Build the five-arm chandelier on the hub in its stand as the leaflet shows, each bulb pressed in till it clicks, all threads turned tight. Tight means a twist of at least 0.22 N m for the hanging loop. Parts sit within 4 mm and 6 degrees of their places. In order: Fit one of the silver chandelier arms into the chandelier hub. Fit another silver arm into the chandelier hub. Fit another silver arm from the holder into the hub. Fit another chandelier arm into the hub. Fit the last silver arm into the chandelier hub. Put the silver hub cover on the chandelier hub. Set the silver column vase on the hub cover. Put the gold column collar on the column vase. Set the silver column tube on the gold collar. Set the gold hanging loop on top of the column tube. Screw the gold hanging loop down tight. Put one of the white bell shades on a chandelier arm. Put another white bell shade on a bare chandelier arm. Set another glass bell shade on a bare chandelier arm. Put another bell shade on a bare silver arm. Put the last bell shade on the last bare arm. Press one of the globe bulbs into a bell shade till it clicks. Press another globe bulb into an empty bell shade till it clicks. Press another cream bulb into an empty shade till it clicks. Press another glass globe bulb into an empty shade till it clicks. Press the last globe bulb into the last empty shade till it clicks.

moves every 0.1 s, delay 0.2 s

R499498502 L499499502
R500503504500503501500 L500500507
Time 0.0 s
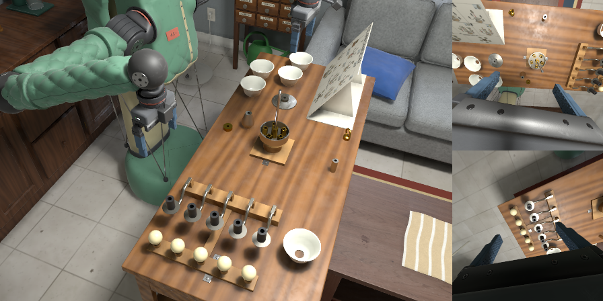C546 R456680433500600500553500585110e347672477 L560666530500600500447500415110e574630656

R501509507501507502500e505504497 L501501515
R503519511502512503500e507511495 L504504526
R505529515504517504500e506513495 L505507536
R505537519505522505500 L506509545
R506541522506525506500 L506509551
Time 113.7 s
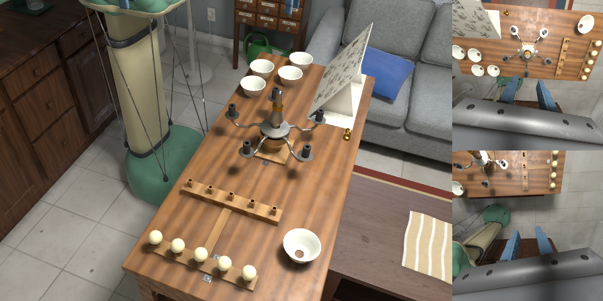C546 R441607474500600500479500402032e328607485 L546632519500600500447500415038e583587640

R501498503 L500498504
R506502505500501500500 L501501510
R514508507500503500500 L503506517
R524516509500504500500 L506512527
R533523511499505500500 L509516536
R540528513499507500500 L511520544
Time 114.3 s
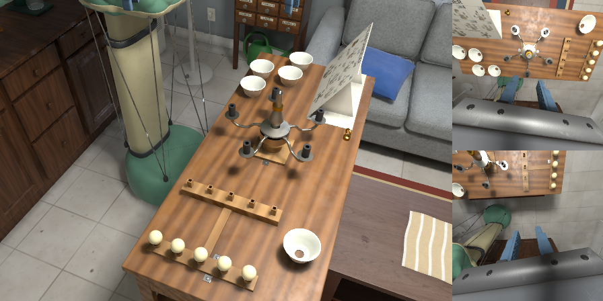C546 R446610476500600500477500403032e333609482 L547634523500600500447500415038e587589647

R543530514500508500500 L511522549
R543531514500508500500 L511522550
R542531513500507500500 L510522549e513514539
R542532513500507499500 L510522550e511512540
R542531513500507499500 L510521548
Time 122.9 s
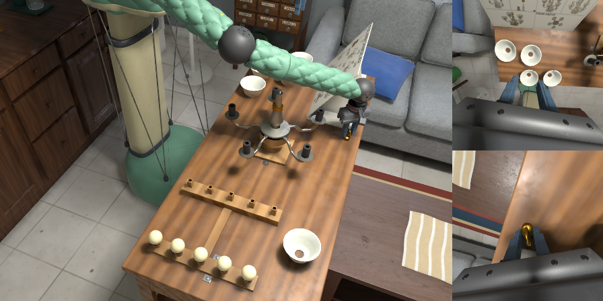C546 R622769534499600500402499478006e505662525 L576690631500600500447500415038e590617755

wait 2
R499492500
R498485499500499500500
R494480496500493500500
R489478493500487500500
R483473488500480500500e493487484
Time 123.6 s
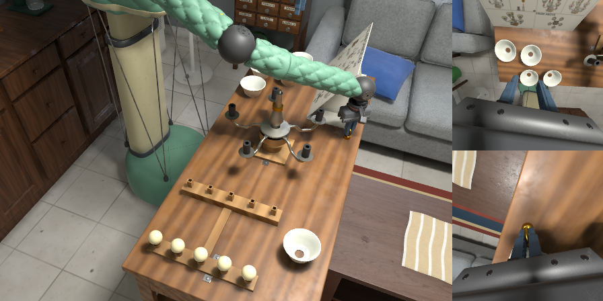C546 R622766534499600500403499476006e504660521 L576690631500600500447500415038e590617755

R478469485501475500500e489483478
R476466483501472500500
R474465484501471500500
R474466485500471500500
R474468486500471500500
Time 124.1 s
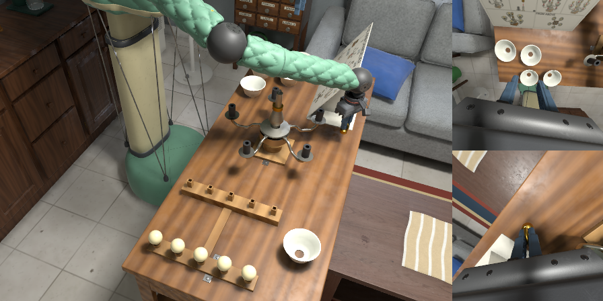C546 R612751527500600500421500438006e493648504 L576690631500600500447500415038e590617755

R474467486500471501500
R472467487500471501500
R472467490501471500500
R471467491501471500500
R471468494500472501500
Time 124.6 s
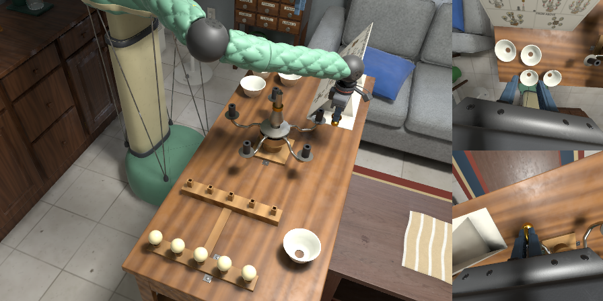C546 R597733520500600500470500405006e479637489 L576690631500600500447500415038e590617755

R470469497500472501500
R469468499500471500500
R469470501501471500500e481484487
R469469501500471501500
R468469501500471501500
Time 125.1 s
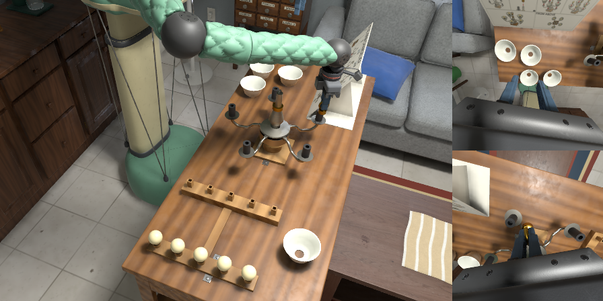C546 R581717518501600500522500403006e465626479 L576690631500600500447500415038e590617755

R468471501500471501500
R467473500501471500500
R466476499501472500500
R465478499500472501500
R465480500500471501500e479490492
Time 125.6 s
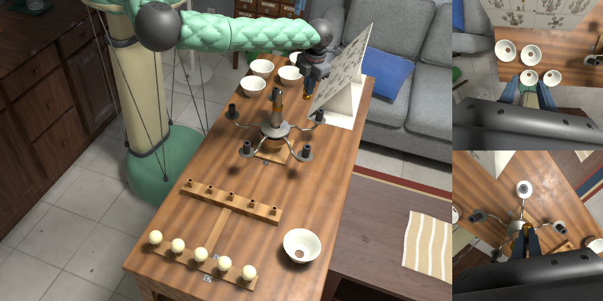C546 R566704519500600500565500424006e449618472 L576690631500600500447500415038e590617755

R467483500500471501500e479493492
R471488500500472500500e481497494
R476493501501473500500e486498496
R484496500501477501500
R490499500500481501500
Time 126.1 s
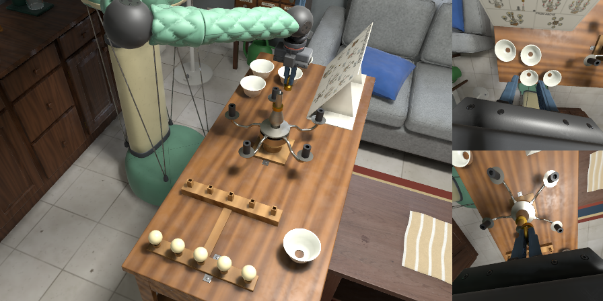C546 R550695519500600500595500468006e435613467 L575690631500600500447500415038e590617755

R495500500500486500500
R497501501500490500500
hold
hold
hold
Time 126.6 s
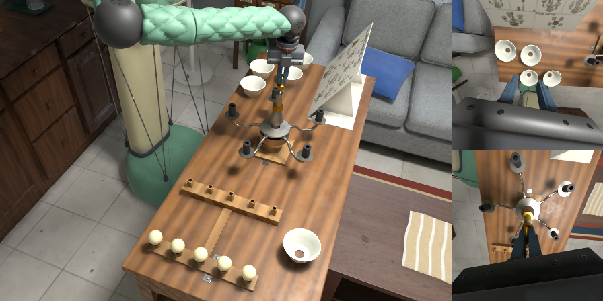C546 R546696519499600500600501496006e434614467 L576690631500600500447500415038e590617755

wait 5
R499499500
R499501500
R498503500500499499500
R498504500
R499504500
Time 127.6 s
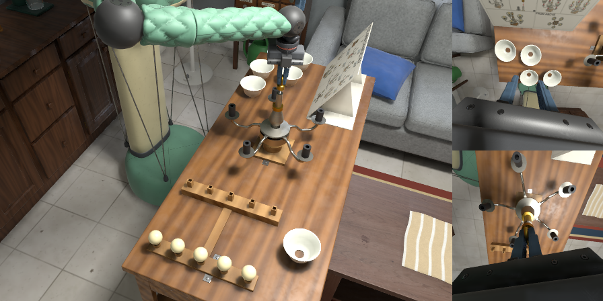C546 R546697519500600500600500496006e434614467 L576690631500600500447500415038e590617755

R499504501
R499503501
R499502500
R499501500
R499498500
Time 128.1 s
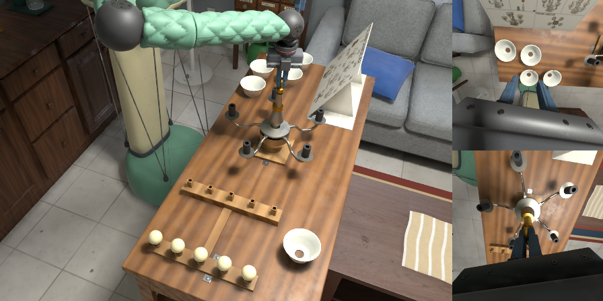C546 R546699519500600500600500497006e434615467 L576690631500600500447500415038e590617755

hold
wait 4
R499498500500521500500
R499498500500542500500
R499498500500551500500e507504502
R499498500500551500500
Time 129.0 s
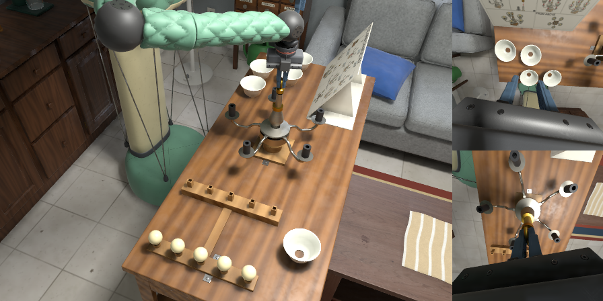C546 R546700519500600500594500467006e434617467 L576690631500600500447500415038e590617755

R499498500500551500500
R498498500500549500500e507503502
R498498500500538500500
R498498501500525500500
R498498501500518500500
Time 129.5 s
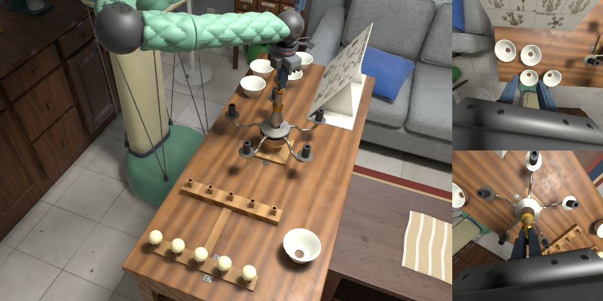C546 R546700519500600500540500409006e433617467 L576690631500600500447500415038e590618755

R498498501500516500500
R498498501500516500500
R498498501500519500500
R498498501500531500500
R498498501500544500500e507503502
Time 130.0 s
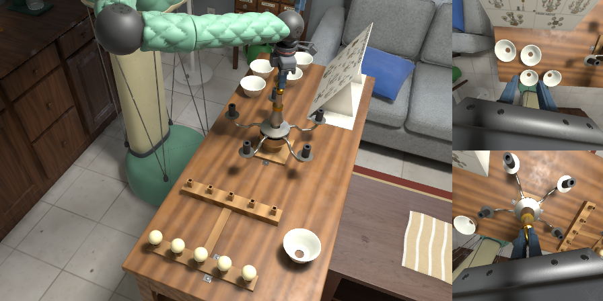C546 R546700519500600500507500400006e433618467 L576690631500600500447500415038e590618755

R498498501500549500500
R498498501500552500500
R498498501500551500500e506507502
R498498501500552500500
R498498501500551500500e507504502
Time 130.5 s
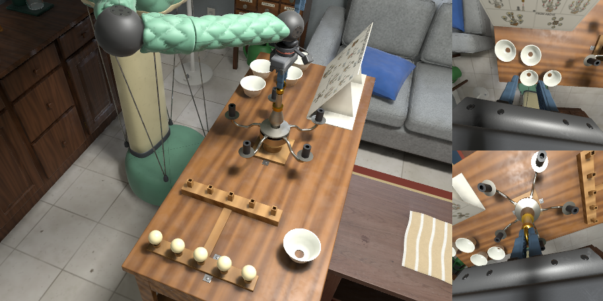C546 R546700519500600500431500428006e433620467 L576690631500600500447500415038e590617755

R499498501500552500500
R499498501500552500500
R499498501500548500500e507504502
R499498501500538500500
R499498501500524500500
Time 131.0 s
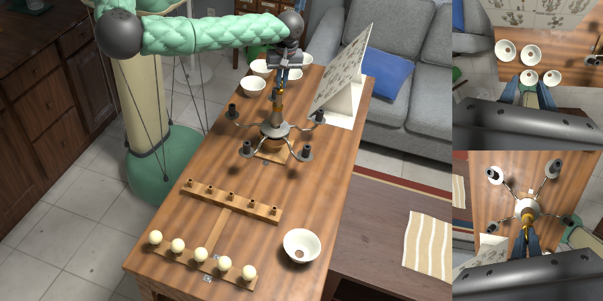C546 R546700519500600500401500514006e433621467 L575690631500600500447500415038e590617755

R499498501500518500500
R499498501500517500500
R499498501500517500500
R499499501500515500538
hold
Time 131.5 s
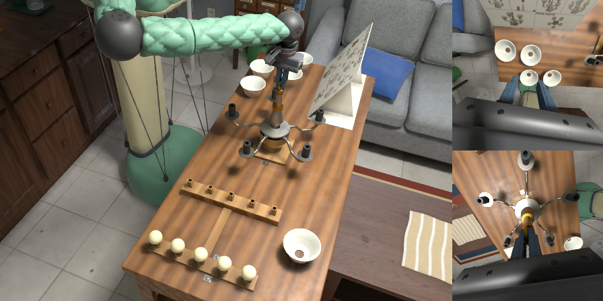C546 R546700519500600500416500555006e432622467 L575690631500600500447500415038e590617755

R499499501500497500500
R499499501500477500500e508498502
R499499500500458500500
R499498500500450500500
R498498500500449500500e505499501
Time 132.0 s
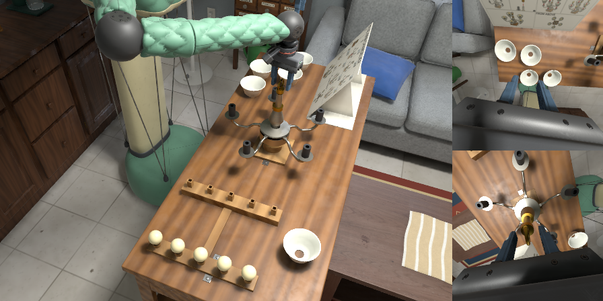C546 R547700519500600500406500535044e433621467 L576690631500600500447500415038e590617755

R498498500500448500500
R498499500500448500500e508497502
R499499501500449500500
R499498501500448500500
R499498500500448500500e507500502
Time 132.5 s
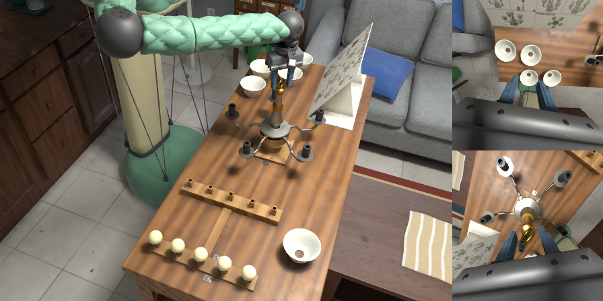C546 R546700519500600500412500452044e433619467 L575690631500600500447500415038e590618755

R498499500500449500500
R498499500500448500500
R498499500500448500500e507500502
R499498500501448500500
R499498500501448500500e507499502
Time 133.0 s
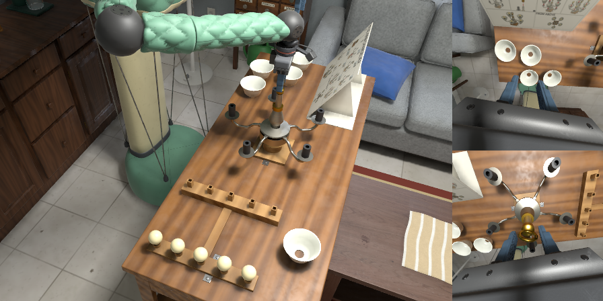C546 R546700519500600500489500401044e433618467 L576690631500600500447500415038e590617755

R499499500500449500500
R499498500500451499460
R499499501500467500460
R499498500500486500460e508498502
R499498500500496500472
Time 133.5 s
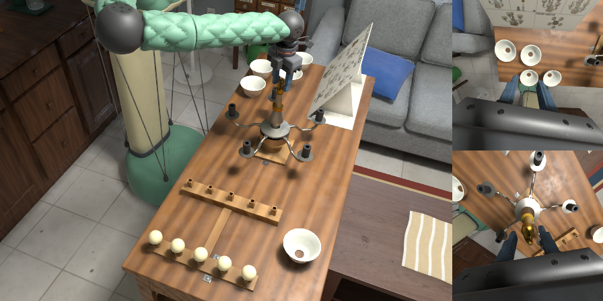C546 R546700519500600500572500431038e434617467 L576690631500600500447500415038e590617755

hold
hold
hold
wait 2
R498499500500522500500
R498499500500544500500
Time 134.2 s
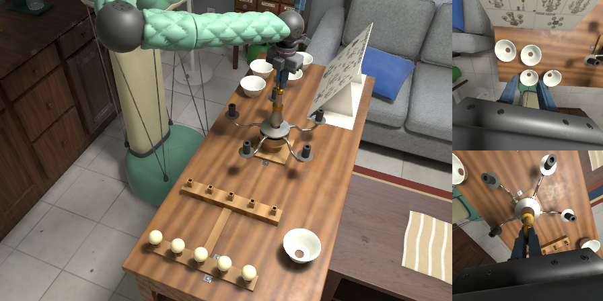C546 R546700519500600500577500436006e434616467 L576690631500600500447500415038e590617755

R498499500500552500500
R498499500500553500500e507503502
R498499500500553500500
R498499501500553500500
R498499501500553500500
